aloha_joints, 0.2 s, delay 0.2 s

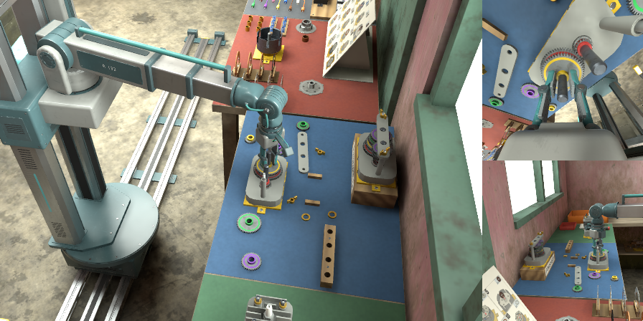R joints 14 89 102 102 0 -89 35, 695 -156 78, 0 0 -100, -75 -66 0, 22. Torso joints 628. Camera 788 -1183 1134, -12 69 -72, 99 17 0
[0.238, 1.552, 0.102, 0.102, 0.000, -1.552, 0.614, 0.23, 0.628]

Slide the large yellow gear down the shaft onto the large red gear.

[0.238, 1.578, 0.102, 0.102, 0.000, -1.578, 0.614, 0.36, 0.628]
